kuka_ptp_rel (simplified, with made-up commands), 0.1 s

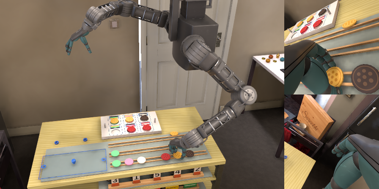R joints 107 18 -92 80 -108 79 -116, 637 -9 488, 0 0 -100, 100 0 0, 96, tips 15 -12 123, 21 106 124, 4 106 125, -13 107 122. L joints -52 18 33 114 76 -72 -93, 154 405 25, -1 0 -100, -50 87 0, 47, tips 15 -14 124, 24 -75 125, 6 -77 126, -10 -40 66. Torso joints 564. Base. Camera 512 1425 1095, -13 -83 -54, -99 16 -1

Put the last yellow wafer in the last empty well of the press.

L: PTP_REL {A1 -0.31, A2 0.11, A3 0.32, A4 1.42, A5 -0.02, A6 -0.37, A7 1.24}
L: GRIP(31.0)
L: SET_thumb({thumb_x -0.1, thumb_y -1.4, thumb_z 0.1})
L: SET_index({index_x 0.1, index_y 1.2, index_z 0.0})
